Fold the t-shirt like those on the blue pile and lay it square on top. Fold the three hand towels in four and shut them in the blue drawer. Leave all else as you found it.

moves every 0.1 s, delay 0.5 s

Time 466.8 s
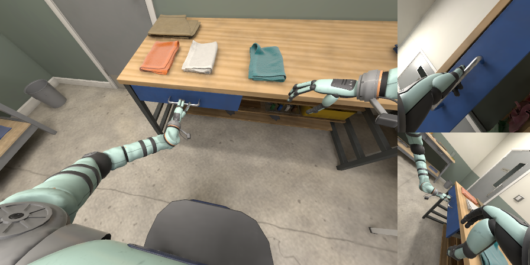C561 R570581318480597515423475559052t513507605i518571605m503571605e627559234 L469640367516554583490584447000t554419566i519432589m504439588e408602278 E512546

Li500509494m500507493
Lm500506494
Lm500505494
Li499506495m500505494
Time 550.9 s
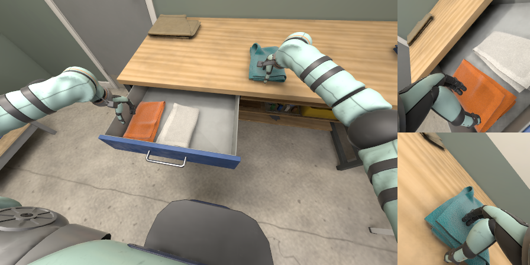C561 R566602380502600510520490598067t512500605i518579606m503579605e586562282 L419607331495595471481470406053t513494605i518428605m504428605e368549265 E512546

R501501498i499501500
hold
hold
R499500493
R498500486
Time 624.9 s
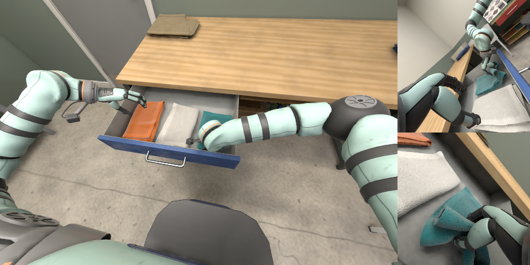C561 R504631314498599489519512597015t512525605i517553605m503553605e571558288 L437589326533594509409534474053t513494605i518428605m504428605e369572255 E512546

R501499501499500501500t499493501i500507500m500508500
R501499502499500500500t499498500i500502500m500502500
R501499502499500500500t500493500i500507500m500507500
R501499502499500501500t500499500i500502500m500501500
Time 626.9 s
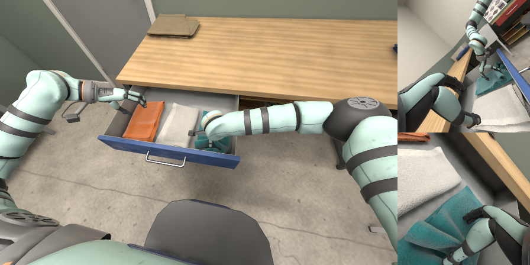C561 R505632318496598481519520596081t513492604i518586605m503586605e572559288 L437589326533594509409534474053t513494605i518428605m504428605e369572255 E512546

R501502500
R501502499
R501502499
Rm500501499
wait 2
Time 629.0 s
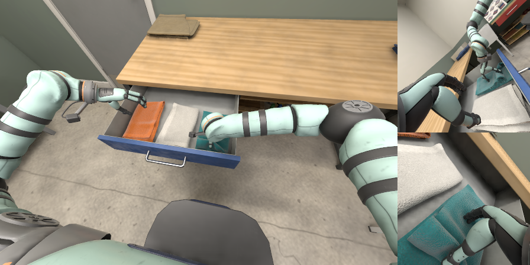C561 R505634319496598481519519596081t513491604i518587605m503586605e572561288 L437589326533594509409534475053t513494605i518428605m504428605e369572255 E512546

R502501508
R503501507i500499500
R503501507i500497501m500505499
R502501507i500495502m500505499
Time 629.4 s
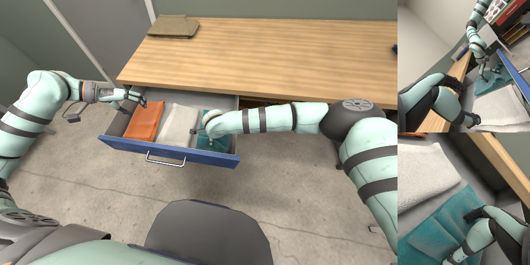C561 R506635322497598481519520596081t513491604i518587605m504586606e571560288 L437589326533594509409534475053t513494605i518428605m504428605e369572255 E512546

R502502507i500493502
R502501506i500493502
R502501503i500493501m500506499
Ri500494501
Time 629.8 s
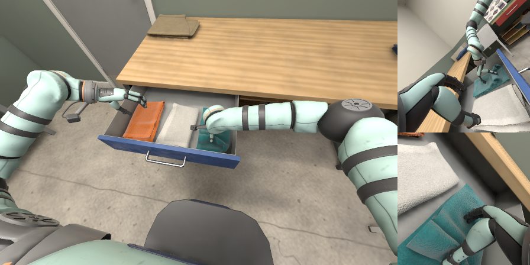C561 R507634326497598481519520596081t513491604i518587604m504587606e571560288 L437589326533594509409534475053t513494605i518428605m504428605e369572255 E512546

R501501500m500507499
Ri500495501
hold
Ri500495501
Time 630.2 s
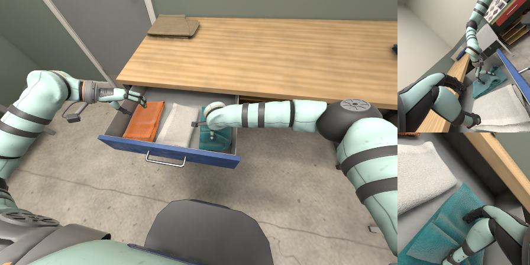C561 R507634329497598481519520596081t513491604i517583606m504587605e570561288 L437589326533594509409534475053t513494605i518428605m504428605e369572255 E512546

Rt500501500i500494501m499507499
R501500499
R501498499498500500500t500503501i500499501m499501500
R500497499497500501500t500508502m500499500
R500495500t500516503i500496500m500495500
R500493500497500501500t501530502i500486500m500489501
R500492499497500501500t502542496i500477498m500485500
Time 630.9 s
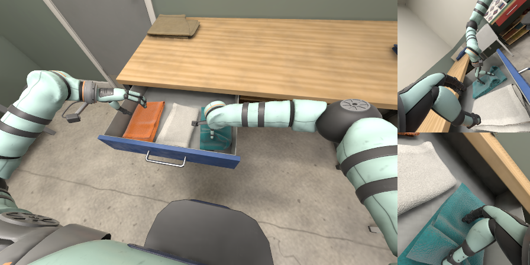C561 R508635329497598481519520596079t513491604i517579607m504586605e570561288 L437589326533594509409534475053t513494605i518428605m504428605e369572255 E512546

R500491500497500501500t502537493i500478497m500486500
R500491501497500501500t503530488i500479494m500482498
R499492501497500501500t503524485i500476490m500473495
R499492501497500501500t502515490i500481492m500480496
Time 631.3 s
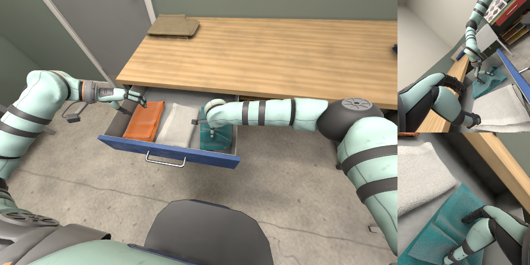C561 R507633329496598479519522596071t513498606i517577607m503586605e570560288 L437589326533594509409534474053t513494605i518428605m504428605e369572255 E512546

R499493502497500501500t500505496i499489496m500492498
R499494503497500501500t498495501i498497499m500500501
R499494503497500500500t498481503i499510501m500510502
R499495503496500500500t498486503i500506501m500504502
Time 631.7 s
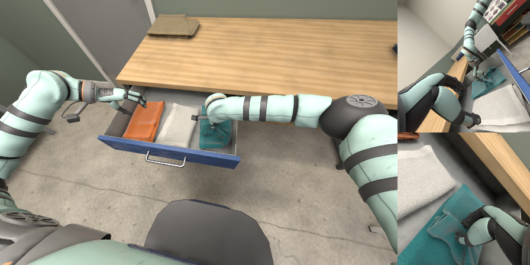C561 R507630330495596474519527595013t514536603i517555605m503569605e570558288 L437589326533594509409534475053t513494605i518428605m504428605e369572255 E512546

R499496504496500501500t499482502i500511501m500508501
R498497504497500501500t499495501i500502500m500500501
R498498504497500501500t500499500
R499498504496500501500t500506500i500496500m500497500
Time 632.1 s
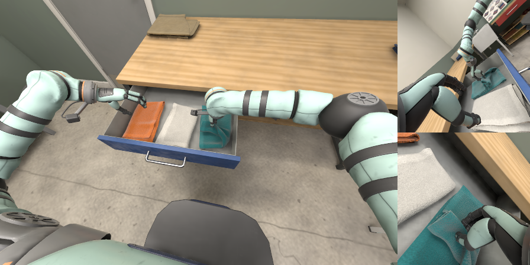C561 R506628331494595469518532593007t514534601i518553604m503554603e569557289 L437589326533594509409534474053t513494605i518428605m504428605e369572255 E512546

R499500503496500501500t500506500i500495500m500495499
R498501503497500501500i500498500m500497499
R499502503497500501500t501516496i500490497m500493498
R499504502497500501500t500503500i500495500m500496500
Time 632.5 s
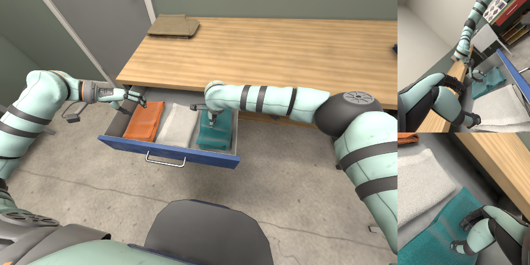C561 R505627333493593464518537591033t513516604i518562605m503562605e567557289 L437589326533594509409534474053t513494605i518428605m504428605e369572255 E512546

R499505502498500501500t500502500m500496500
R500506501498500500500t500498502i500499502m500497501
R500506500498500500500t500501501i500496501m500496501
R500504500t500503500i500495500m500496500
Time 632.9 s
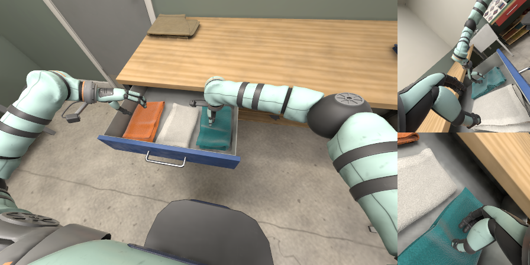C561 R504627335492590458517543589023t513522604i518558605m503557605e564558289 L437589326533594509409534474053t513494605i518428605m504428605e369572255 E512546

R500501499t500504500
R500499499500500500500t501513496i500491497m500496498
Rt500501500i500498500m500498500
Rt500506498i500495498m500498499
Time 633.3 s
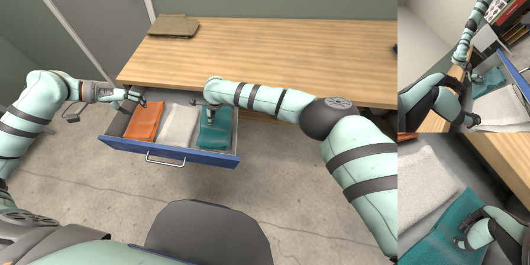C561 R504630336491588454517547587013t513527604i518553605m503553605e560560289 L437589326533594509409534474053t513494605i518428605m504428605e369572255 E512546

R501499498t499497502i500500501m500500501
R501500498t500501501i500497500m500496500
R500501499499500501500t500501501
R500503498t500504500i500497500m500495500
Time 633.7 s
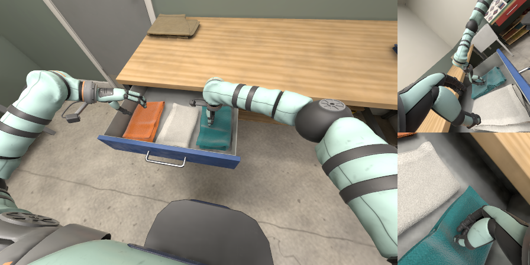C561 R503631336491588453517548586004t513531604i518547605m503548605e559561289 L437589326533594509409534474053t513494605i518428605m504428605e369572255 E512546

R500504497t501508497i499495498m500498499
R500505495t503522490i498485493m501494497
R500506493t504526487i498481491m501493496
R500505491t506534478i497475486m501489494
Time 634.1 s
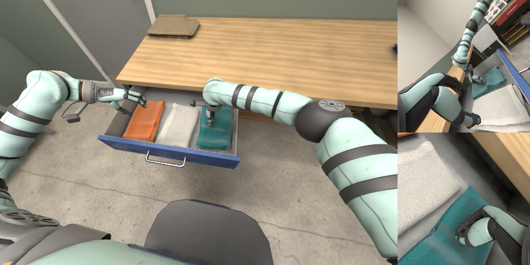C561 R504632336491588453517548586000t513533604i518544605m503547605e559562289 L437589326533594509409534474053t513494605i518428605m504428605e369572255 E512546

R499503489t507533477i496475485m501489493
R498501486t507531478
R498499485
R498498485m502490494
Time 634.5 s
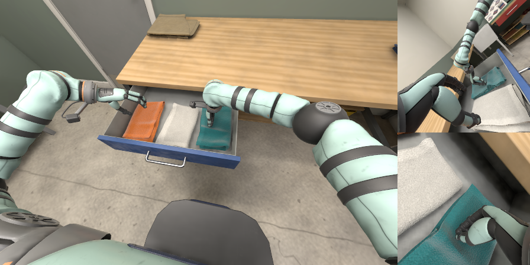C561 R503634335490587452517549586000t512537604i518542605m503542604e559563289 L437589326533594509409534474053t513494605i518428605m504428605e369572255 E512546

R498498485t507528480
R498499485
R498499485
R498498486i498482488
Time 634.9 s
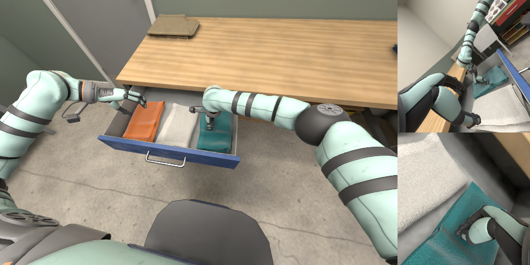C561 R502636331490587452517549586000t511543602i518537604m503541603e561564288 L437589326533594509409534475053t513494605i518428605m504428605e369572255 E512546

R498498486t507525482
R498499486
R498499486
R498499486e499496501
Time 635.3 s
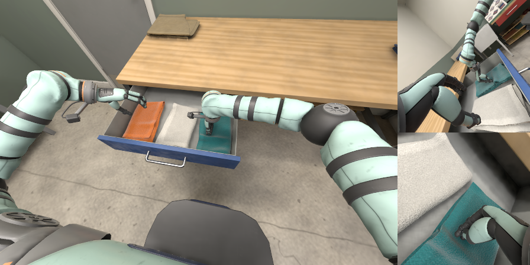C561 R501636325491587453517548586000t511546600i517535603m503541603e564564288 L437589326533594509409534474053t513494605i518428605m504428605e369572255 E512546

R498498486e499496501
R498497486
R498497486
R498496487
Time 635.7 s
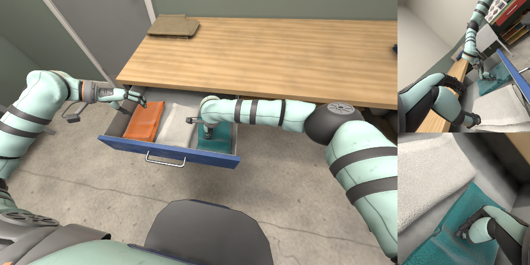C561 R500636319490587452517549586000t511546600i517535602m503541603e565563288 L437589326533594509409534474053t513494605i518428605m504428605e369572255 E512546

R498496489
R499496491
R500496493
R500497496
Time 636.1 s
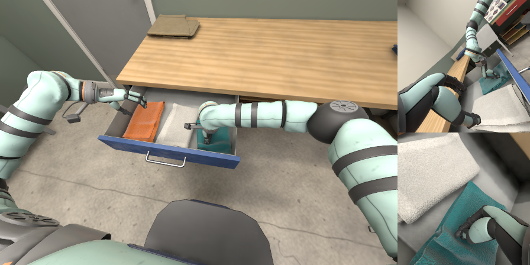C561 R499636313490587452517548586000t511546600i517535602m503541603e566562288 L437590326533594509409534475053t513494605i518428605m504428605e369572255 E512546

hold
hold
R501497500501500499500
R501495500t505517489i499488493m501493496
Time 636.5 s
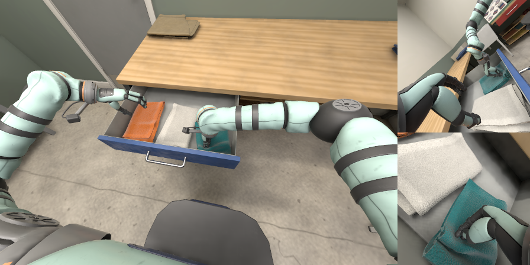C561 R498635309490587452517549586000t511546600i517535602m503541603e567561288 L437590326533594509409534475053t513494605i518428605m504428605e369572255 E512546

R500494501502500500500t503499500i500503500m501501500
R501493503504500500500t502488504i501510502m501504501
R501491503504500499500t502481505i501515503m501510502
R501491504504500499500t502486505i501510503m500504501
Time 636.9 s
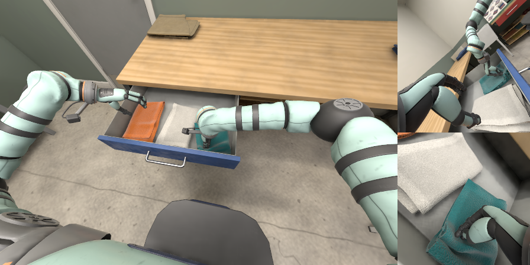C561 R498634308491587452517549586000t511546600i517535602m503541603e567560288 L437590326533594509409534474053t513494605i518428605m504428605e369572255 E512546

R501492505504500499500t501481505i500513503m501509501
R502492505504500499500t501484505i500509503m500505502
R502493506504500499500t501478505i500515503m500511502
R502494507504500500500t502485505i500510503m500503501
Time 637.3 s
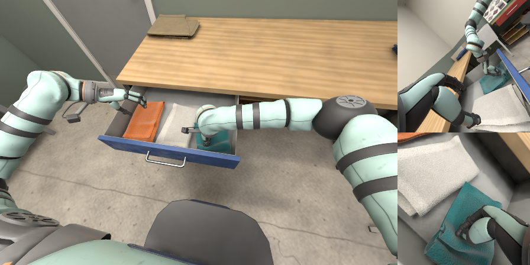C561 R498632310491589456517545588000t511546599i517537602m502544604e567559289 L437590326533594509409534474053t513494605i518428605m504428605e369572255 E512546

R501494507505500500500t502488501i500509500m501506500
R501495508505500499500t501497500i500501500m501501500
R501497508504500499500t500493500i500507500m501507500
R502498508504500499500t500498500i500502500m500502500
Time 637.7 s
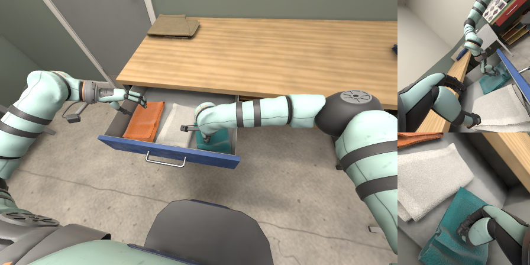C561 R498629312493592462518539590000t510538602i518544604m503549605e567556289 L437590326533594509409534474053t513494605i518428605m504428605e369572255 E512546

R502499508504500499500t500493500i500507500m500507500
R502501508504500499500t500498500i500501500m500501500
R501502506505500499500t500493500i500507500m500507500
R501503505505500500500t500498500i500501500m500501500
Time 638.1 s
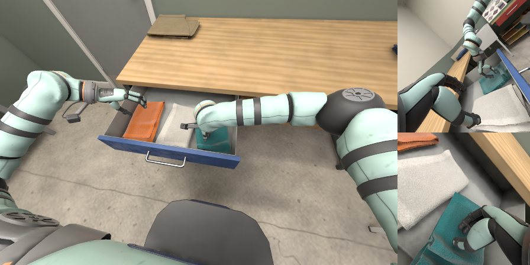C561 R499628316494594468518533593017t513524604i518554605m504554605e566555290 L437590326533594509409534475053t513494605i518428605m504428605e369572255 E512546

R501504505504500500500t500493500i500507500m500507500
R501504504503500499500t500498500i500501500m500501500
R501503502503500499500t500493500i500507500m500507500
R501502501t500492500i500508500m500508500
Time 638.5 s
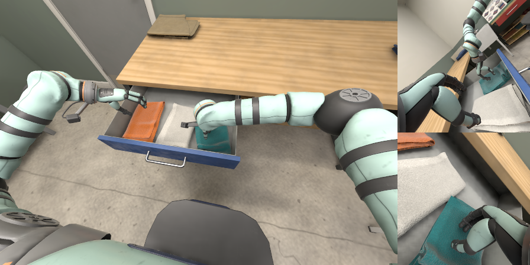C561 R499628321495596473519527594027t513519604i518559605m504559605e566555290 L437590326533594509409534474053t513494605i518428605m504428605e369572255 E512546

R501501500501500500500
hold
R501498499
hold
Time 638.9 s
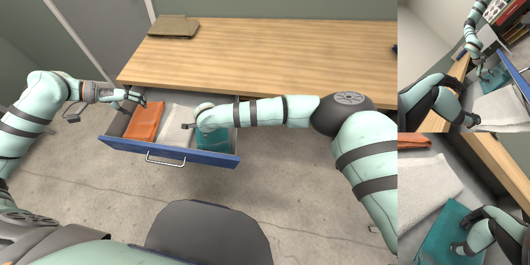C561 R499631323496598479519521596037t512515604i518564605m504564605e565557290 L437590326533594509409534474053t513494605i518428605m504428605e369572255 E512546

hold
R501500499
R501502499
R500503499501500501500
R500503499
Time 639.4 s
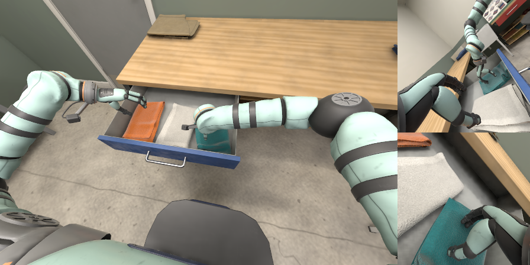C561 R500631324497598480519520596052t512507604i518572605m504572605e565557290 L437590326533594509409534474053t513494605i518428605m504428605e369572255 E512546

hold
hold
hold
R501501500
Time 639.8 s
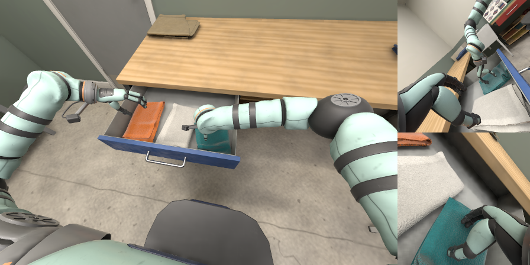C561 R500632324496598480519520596052t512507604i518572605m504572605e565558289 L437590326533594509409534474053t513494605i518428605m504428605e369572255 E512546

R501502500
R501503499
R500503498
Ri500501500
R501500499
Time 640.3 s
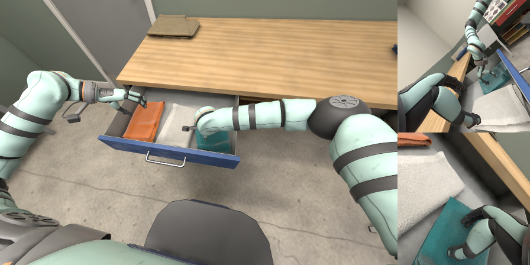C561 R500633324496598481519520596052t512507604i518572605m504572605e565559289 L437590326533594509409534475053t513494605i518428605m504428605e369572255 E512546

Rm500501500
hold
hold
R501500500499500500500
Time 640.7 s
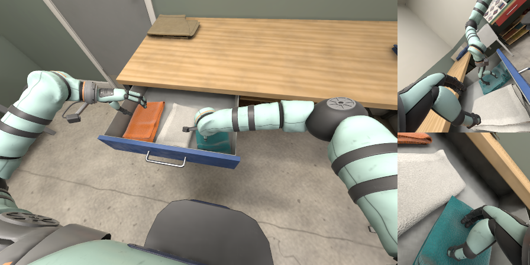C561 R500635324496598481519519596052t512507604i518572605m504572605e564560289 L437590326533594509409534475053t513494605i518428605m504428605e369572255 E512546

R502500503i500502500
R503500505
R504500506m499502500
R505500508
R505500509
R505500510
R506500510i500503500
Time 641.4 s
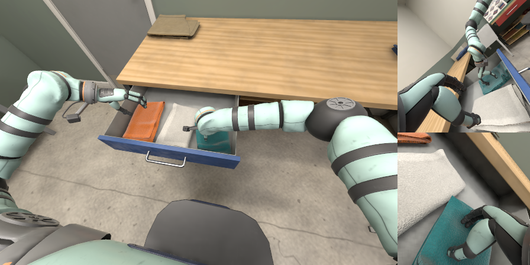C561 R500635325496598481519520596052t512507604i518571605m504572605e564560289 L437590326533594509409534475053t513494605i518428605m504428605e369572255 E512546

R506500510m500503501
R505499509
R505499509
R506500510
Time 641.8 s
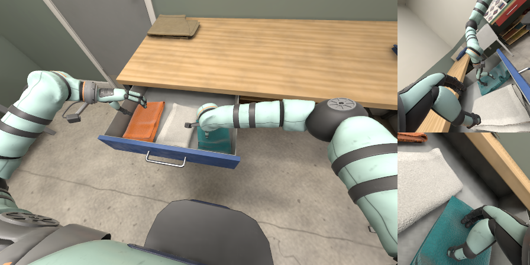C561 R501635329496598481519520596052t512507604i518572605m503572605e565560289 L437590326533594509409534475053t513494605i518428605m504428605e369572255 E512546

R506500510
R505500510
R505500510i501502499
R506500510m501502500
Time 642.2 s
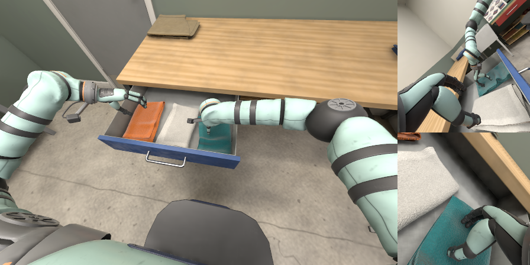C561 R503635333496598480519520596053t512507604i517572605m503572605e565561289 L437590326533594509409534475053t513494605i518428605m504428605e369572255 E512546

R505500509
R505500509i500501500
R505500509
R505500509
